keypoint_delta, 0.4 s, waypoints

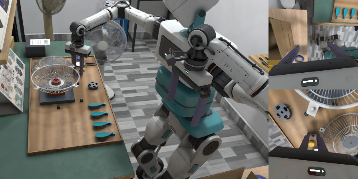R -228 838 1299, 0 100 0, -96 0 29, 30. L 218 558 696, 0 100 0, -45 0 89, 128. Base. Camera 865, 6 58 81, 99 -10 0

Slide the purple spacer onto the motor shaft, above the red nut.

R500500500471501509529501491 L500500500 B500500500
